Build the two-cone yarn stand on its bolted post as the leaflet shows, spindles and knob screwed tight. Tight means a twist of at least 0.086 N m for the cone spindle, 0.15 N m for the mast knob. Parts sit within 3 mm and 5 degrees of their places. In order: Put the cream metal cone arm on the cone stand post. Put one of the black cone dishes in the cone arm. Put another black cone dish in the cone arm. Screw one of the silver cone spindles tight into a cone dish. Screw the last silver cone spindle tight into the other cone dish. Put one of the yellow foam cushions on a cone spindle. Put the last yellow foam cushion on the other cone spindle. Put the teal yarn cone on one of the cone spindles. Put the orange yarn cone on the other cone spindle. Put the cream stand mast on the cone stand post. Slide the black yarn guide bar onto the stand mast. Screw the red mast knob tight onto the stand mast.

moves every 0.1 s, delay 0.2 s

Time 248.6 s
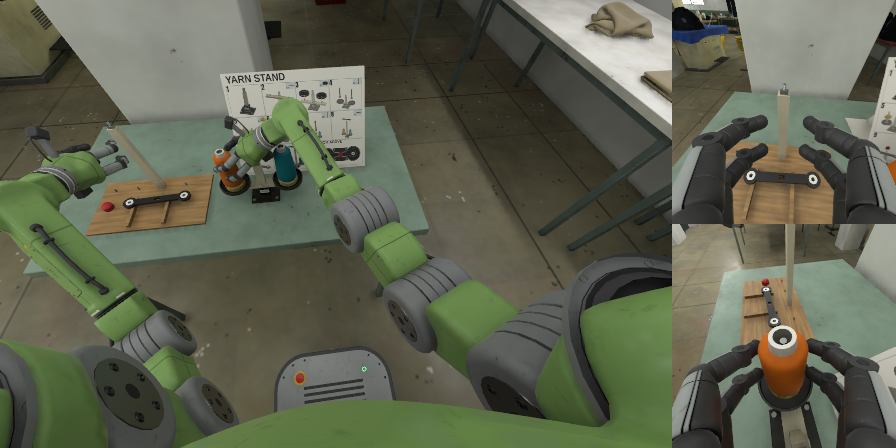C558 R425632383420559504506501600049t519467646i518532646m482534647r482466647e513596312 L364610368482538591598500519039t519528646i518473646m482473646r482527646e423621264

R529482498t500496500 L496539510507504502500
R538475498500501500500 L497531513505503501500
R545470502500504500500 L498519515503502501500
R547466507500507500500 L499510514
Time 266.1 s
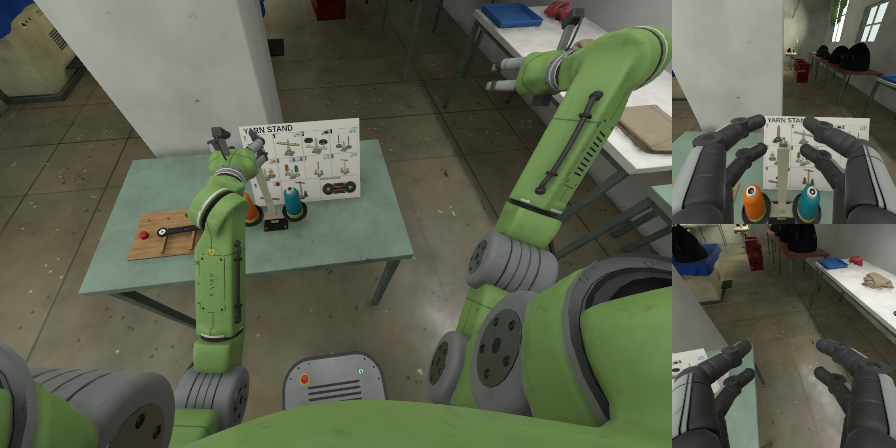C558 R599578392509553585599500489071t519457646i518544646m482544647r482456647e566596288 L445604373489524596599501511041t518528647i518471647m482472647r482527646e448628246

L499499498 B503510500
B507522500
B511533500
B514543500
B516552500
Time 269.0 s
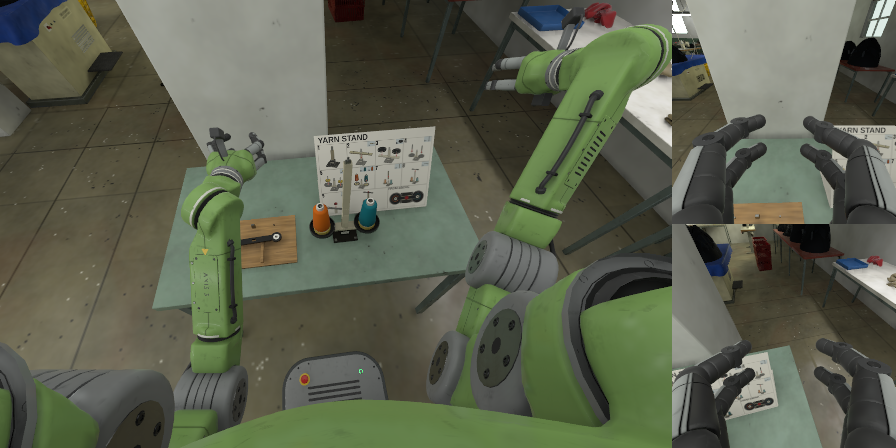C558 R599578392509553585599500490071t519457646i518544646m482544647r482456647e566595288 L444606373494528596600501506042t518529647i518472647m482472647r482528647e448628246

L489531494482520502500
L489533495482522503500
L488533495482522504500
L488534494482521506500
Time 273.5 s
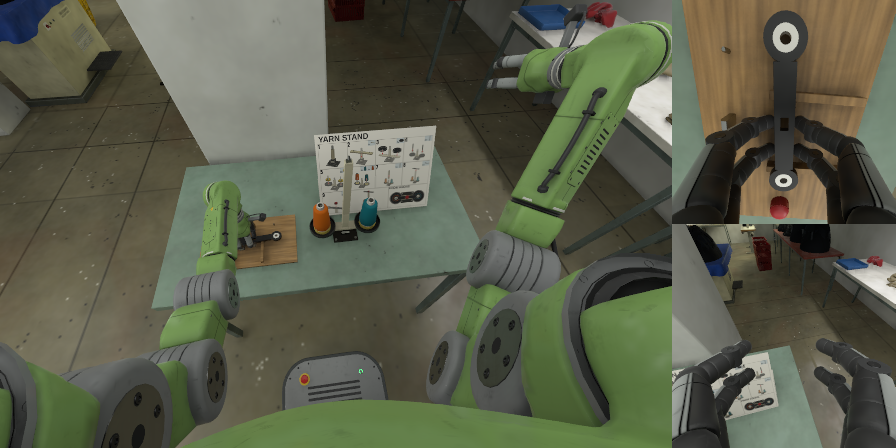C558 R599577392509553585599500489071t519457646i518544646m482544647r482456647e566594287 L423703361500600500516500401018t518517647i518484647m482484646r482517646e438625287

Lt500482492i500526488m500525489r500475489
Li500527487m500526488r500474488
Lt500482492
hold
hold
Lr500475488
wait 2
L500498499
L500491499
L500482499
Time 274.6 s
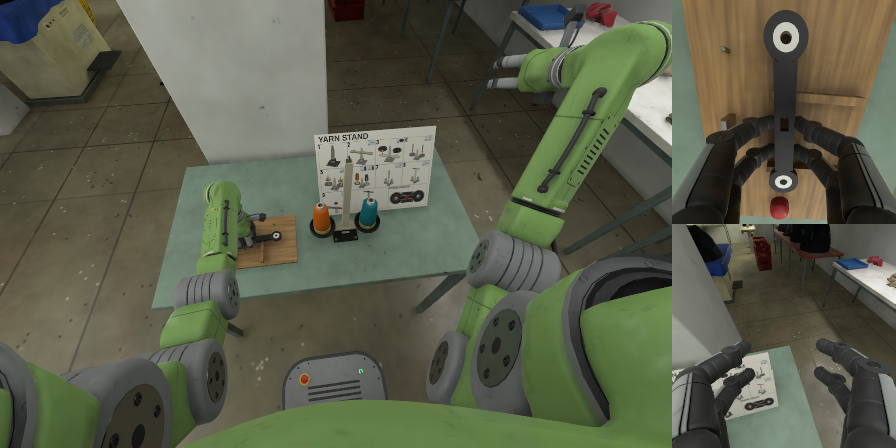C558 R599577392509553585599500489071t519457646i518544646m482544647r482456647e566594287 L423703361500600500516500401016t518516646i518484646m482484646r482516646e438625287

L501471499
L502462499501500500500
L504452499502500500500
L507445500503501500500
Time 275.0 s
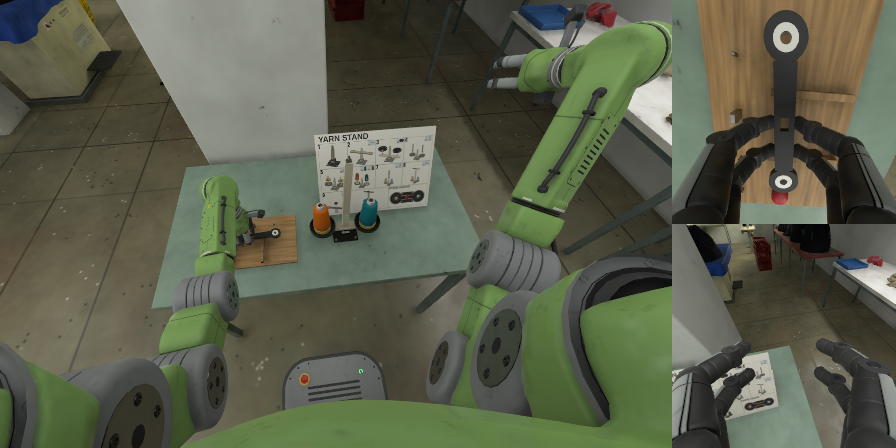C558 R599577392509553585599500489071t519457646i518544646m482544647r482456647e566594287 L423695361500600501516501401016t518516646i518484646m482484646r482516646e439624285

L512442500505501501500
L516442500506500501500e507488494
L519443501507500500500e507490496
L522445502508501500500
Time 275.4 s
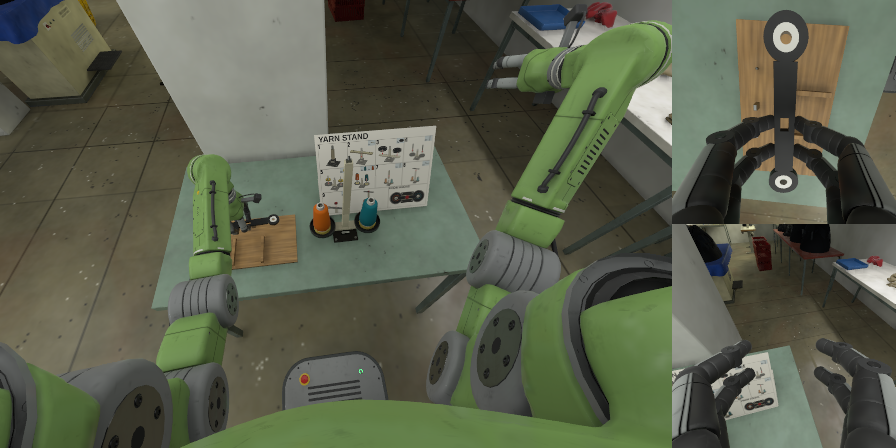C558 R599577392509553585599500489071t519457646i518544646m482544647r482456647e566594287 L426673362499600507516507401016t518516646i518484646m482484646r482516646e441620282

L526448502509501500500
L529450502510501500500
L532451503510501499500
L535453503510501498500
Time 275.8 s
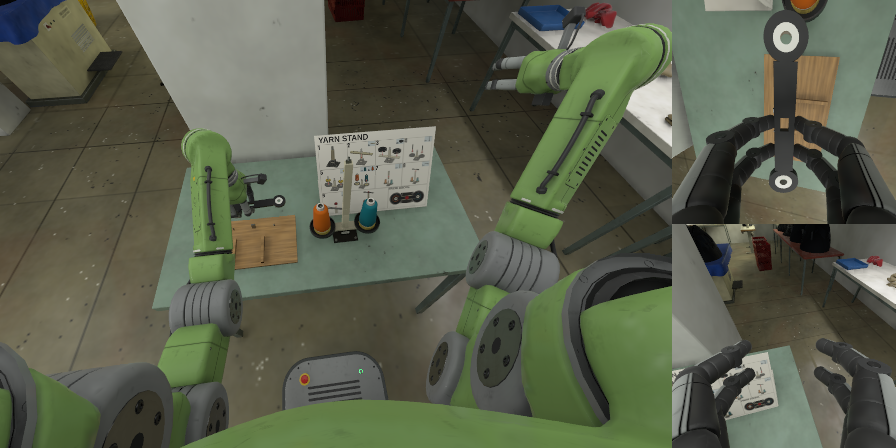C558 R599578392509553585599500489071t519457646i518544646m482544647r482456647e566595287 L438647363498598522514522403016t518516646i518484646m482484646r482516646e445615278

L539456504508501498500
L541458505506502497500
L544461506504502497500
L547465506501502497500
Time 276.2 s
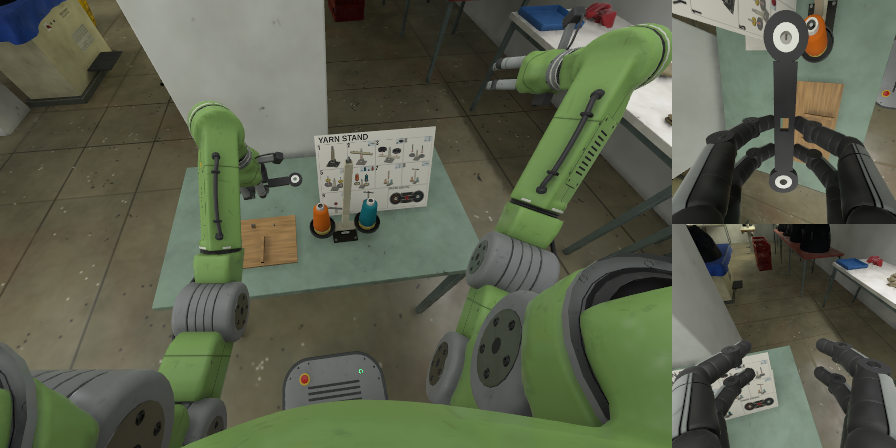C558 R599578392509553585599500489071t519457646i518544646m482544647r482456647e566595287 L451630365500594534514534407016t518516646i518484646m482484646r482516646e449610277

L549468506497502497500e519472522
L550472507493502497500
L551477508489502499500
L551483507486502500500
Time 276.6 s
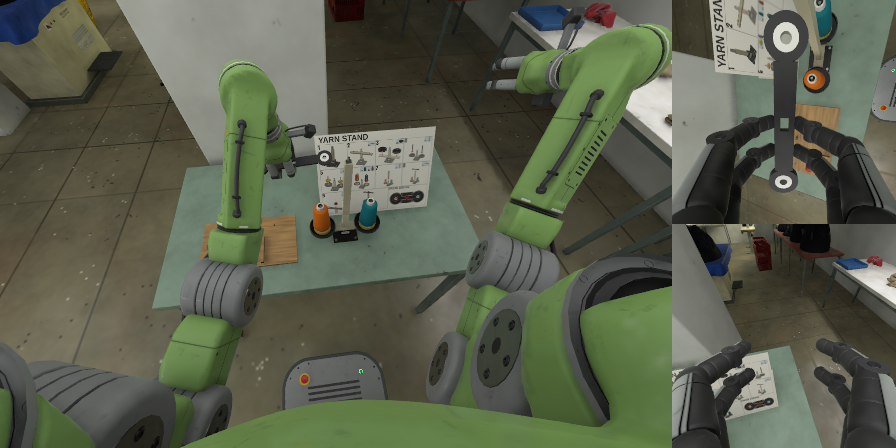C558 R599578392509553585599500489071t519457646i518544646m482544647r482456647e566595287 L475613368505594534512533406016t518516646i518484646m482484646r482516646e459596286

L546490507485501501500
L540497506486501502500
L531504504488501503500
L522509502491501502500e517487521
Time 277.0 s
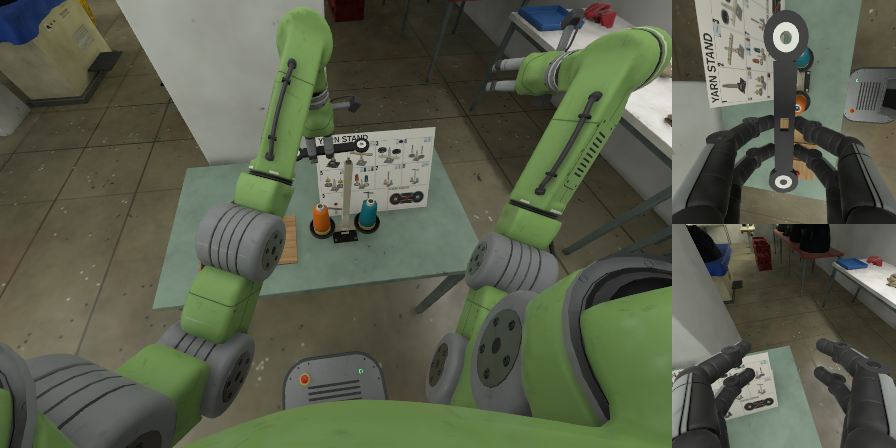C558 R599579392509553585599500489071t519457646i518544646m482544647r482456647e566595287 L494608371504599515510515402016t518516646i518484646m482484646r482516646e468580295

L511512500495501501500e510502513
Re501499502 L503512499e504511507
L499507499e501509502
Le500504501
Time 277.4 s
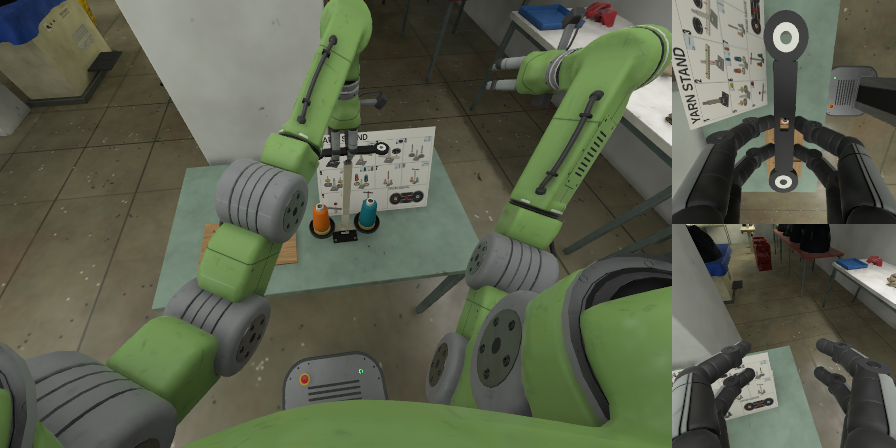C558 R599578392509553585599500489071t519457646i518544646m482544647r482456647e565595286 L504611372500600500509500400016t518516646i518484646m482484646r482516646e475571303

hold
hold
L499500498500500499500
L498501498499501499500
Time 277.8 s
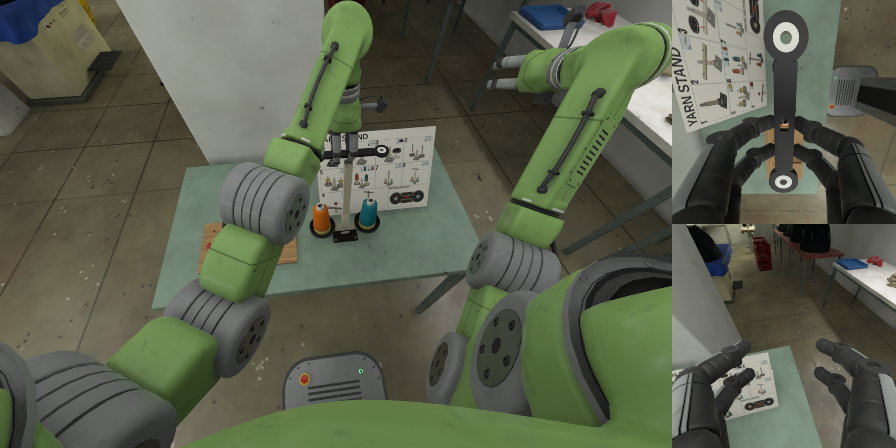C558 R599578392509553585599500489071t519457646i518544646m482544647r482456647e566594287 L505612372500600501508501400016t518516646i518484646m482484646r482516646e476573303

L497502498
L498503498
L498503498
L499503498
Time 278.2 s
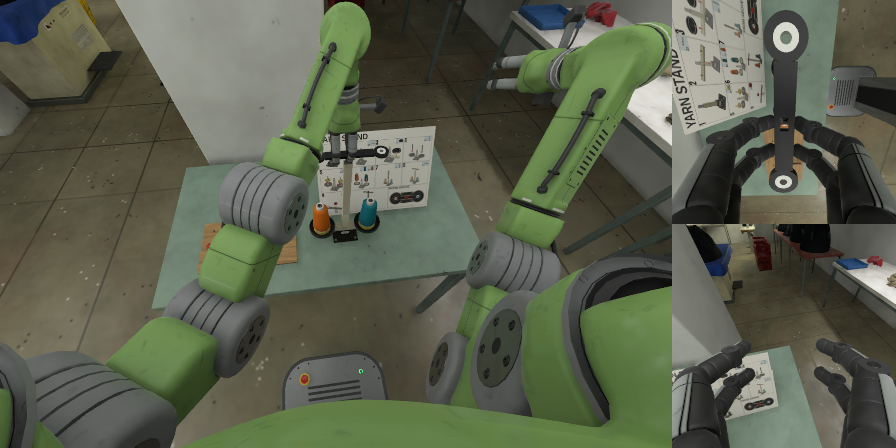C558 R599578392509553585599500489071t519457646i518544646m482544647r482456647e565594287 L504613372501600500508500400016t518516646i518484646m482484646r482516646e475573303

L499503498
L499503498
L499502499
hold
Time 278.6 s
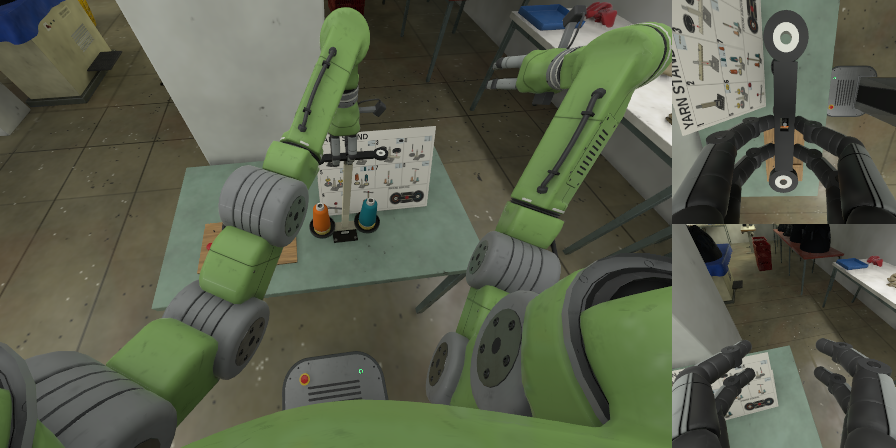C558 R599578392509553585599500489071t519457646i518544646m482544647r482456647e566594287 L504615372501600500508500400016t518516646i518484646m482484646r482516646e475575303

hold
hold
hold
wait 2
L498499497
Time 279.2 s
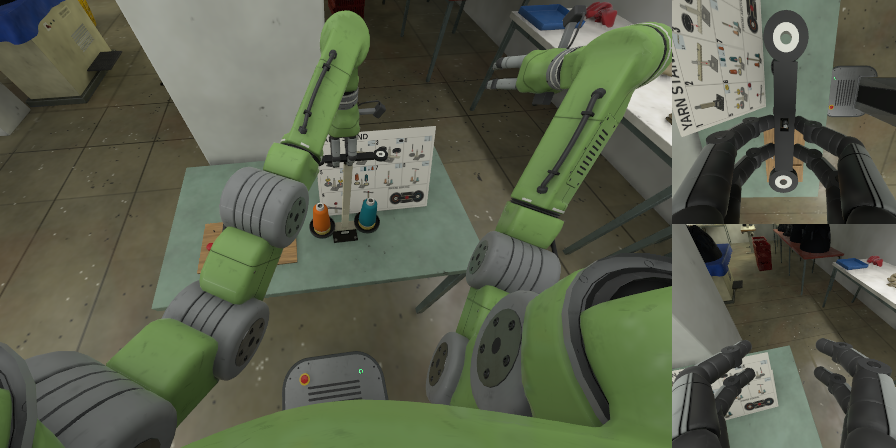C558 R599578392509553585599500489071t519457646i518544646m482544647r482456647e566594287 L504616372501600500508500400016t518516646i518484646m482484646r482516646e475575303

hold
hold
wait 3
L499500498501501500500
hold
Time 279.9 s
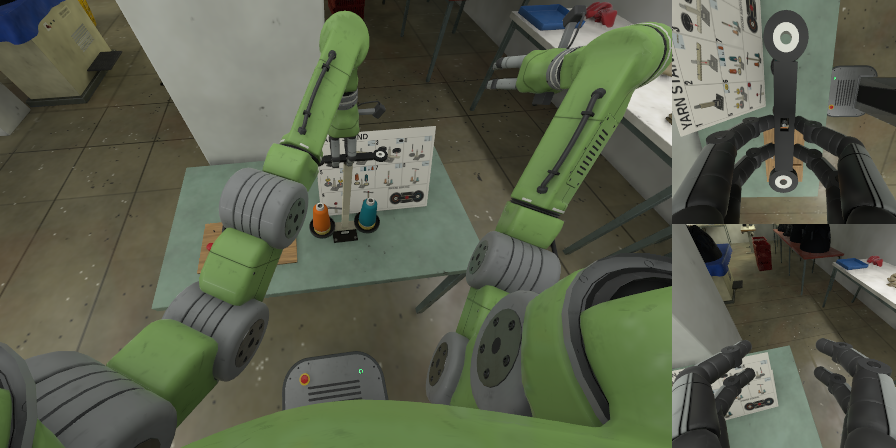C558 R599578392509553585599500489071t519457646i518544646m482544647r482456647e566594287 L504616372501600500508500400016t518516646i518484646m482484646r482516646e475575303

L498501498
hold
L499502499
L499503499
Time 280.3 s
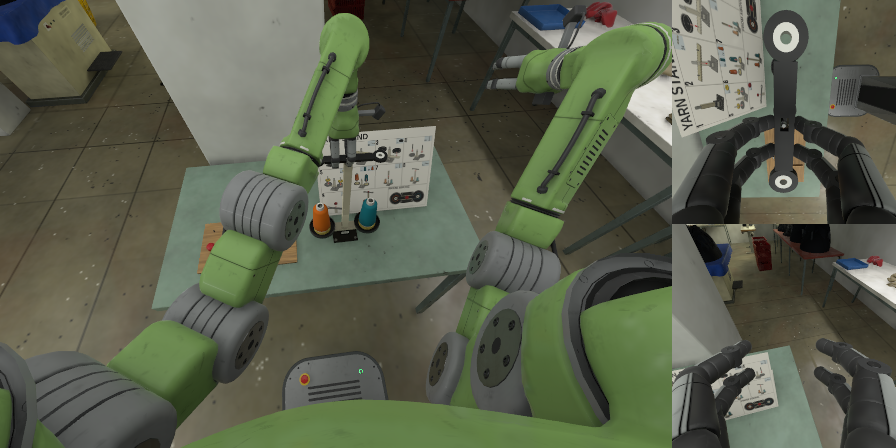C558 R599578392509553585599500489071t519457646i518544646m482544647r482456647e566594287 L504616371501600500507500400016t518516646i518484646m482484646r482516646e475576303

L499503498
L499502498
L499502498m500525489
L499502498
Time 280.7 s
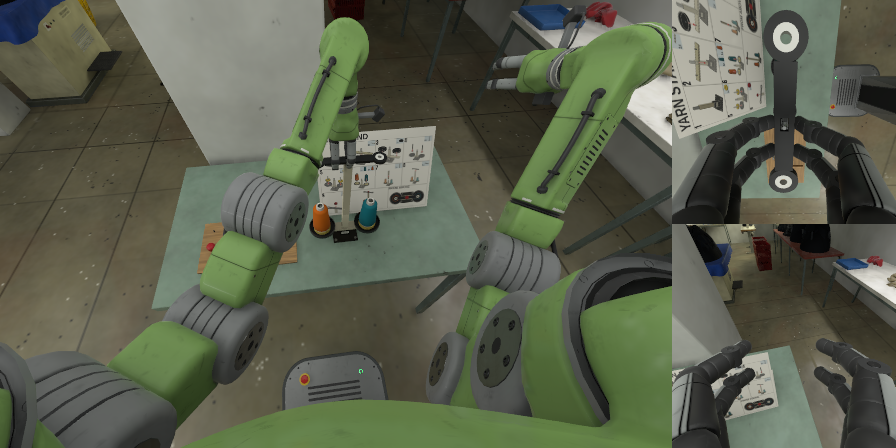C558 R599578392509553585599500489071t519457646i518544646m482544647r482456647e566594287 L504618372501600500507500400016t518516646i518484646m482484646r482516646e475577303

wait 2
Lt500490496i500514495m500513495r500487495
Lt500501500i500501500m500501500r500499500
Li500499500m500499500r500501500
Lt500501500i500499500m500499500r500501500
Lt500501500i500498500m500498500r500501500
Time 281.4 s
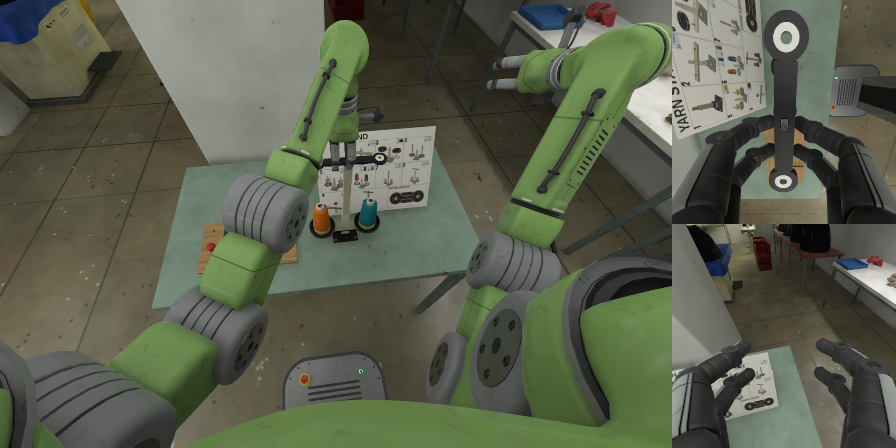C558 R599578392509553585599500489071t519457646i518544646m482544647r482456647e566594287 L504618372501600501507500400019t518518646i518483647m482483647r482518646e475578303

L499499498t500502500i500498500m500498500r500502500
L499491498t500509500i500490500m500491500r500509500
L498482498t500511500i500489500m500489500r500511500e500488502
Re501501502 L491473497502497499500r500508500e496487499
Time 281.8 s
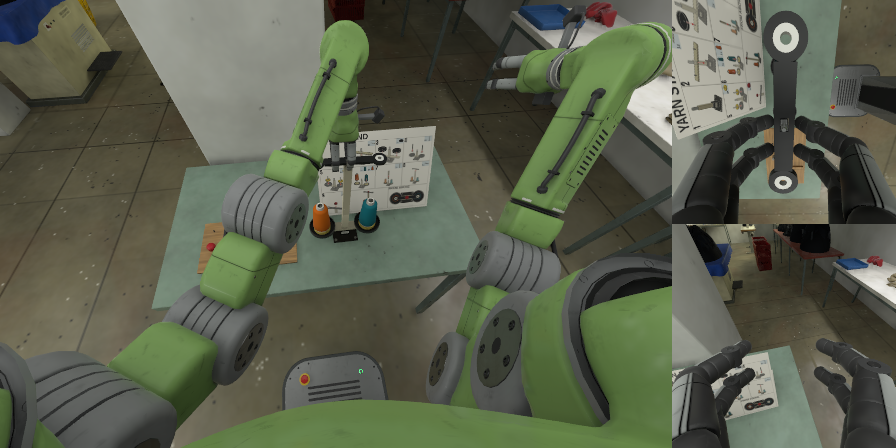C558 R599578392509553585599500489071t519457646i518544646m482544647r482456647e566594287 L504618371501600500507500400024t518520646i518480647m482481647r482520646e475578303

L482471495505493498500r500504500e490491493
Re500499502 L469480492508488497500e481507483
L458491490511484496500
L453501488512482495500
